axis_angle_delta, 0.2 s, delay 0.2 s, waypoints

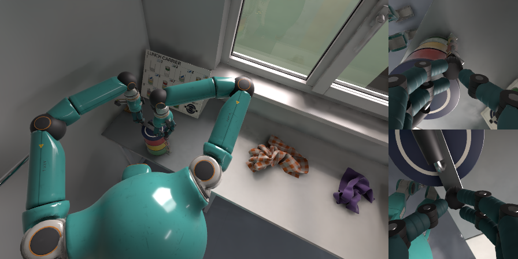R 320 -180 226, 1 0 -100, 28 -96 0, 11, tips 0 -15 145, 12 12 146, -12 14 147. L 447 -101 226, 0 -2 -100, 94 -33 0, 10, tips 0 15 146, 12 -14 147, -12 -11 146. Base. Camera -151 -88 997, 47 -24 -85, -41 -91 4

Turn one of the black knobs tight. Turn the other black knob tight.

right position: -0.1 -0.2 -0.6; rotation: 0.00 0.94 -0.35 1.0; gripper: 1.8; thumb: 0.0 0.0 0.0; index: 0.0 2.2 0.6; middle: 0.0 -0.8 -0.3
left position: -0.1 0.0 -0.5; rotation: 0.72 0.25 -0.64 0.6; gripper: 1.9; thumb: 0.0 0.0 -0.1; index: 0.0 0.2 -0.1; middle: 0.0 -2.1 0.6
base: 0.0 0.0 0.1
